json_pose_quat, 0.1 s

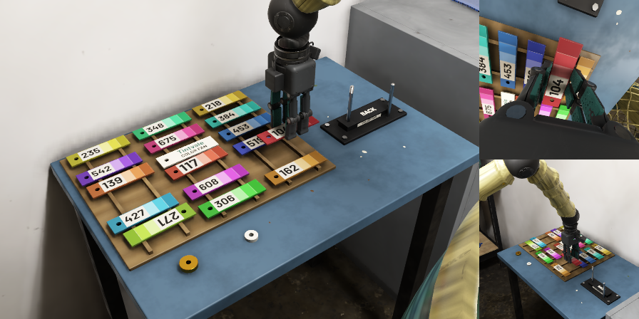R 691 -492 867, 0 1 -100, -98 21 0, 35. Base. Camera 133 187 1500, 55 -53 -64, -71 -70 -3
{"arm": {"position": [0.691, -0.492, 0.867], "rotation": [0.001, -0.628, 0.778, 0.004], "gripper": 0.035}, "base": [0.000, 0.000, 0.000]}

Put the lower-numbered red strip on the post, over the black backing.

{"arm": {"position": [0.683, -0.528, 0.899], "rotation": [0.002, -0.631, 0.775, 0.005], "gripper": 0.029}}
